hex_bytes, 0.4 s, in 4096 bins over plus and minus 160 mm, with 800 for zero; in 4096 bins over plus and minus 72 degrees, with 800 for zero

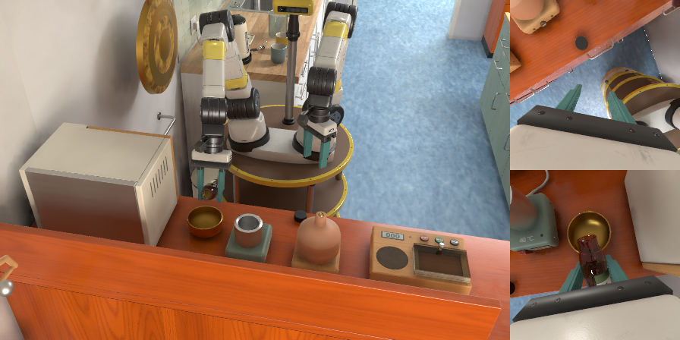R -129 1006 1195, -5 93 -35, -99 0 16, 47. L 188 925 1284, 0 100 0, -58 0 81, 60. Camera 1070, 0 60 80, 100 -1 0

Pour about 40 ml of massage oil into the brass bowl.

7EF7F78117F267E7FCA958047FD80380080080074E
